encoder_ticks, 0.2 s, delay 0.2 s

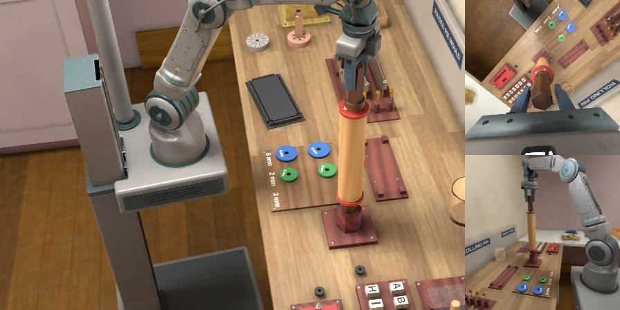R joints 39 20 0 58 0 103 5, 445 -311 502, 0 0 -100, 69 72 0, 48. Torso joints 609. Base. Camera 26 -1505 1520, 8 71 -70, 98 -19 -8
2488,2270,2046,2706,2048,3218,2105,48,609,0,0,2048

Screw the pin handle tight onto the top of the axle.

2538,2270,2126,2708,2020,3216,1550,48,609,0,0,2048
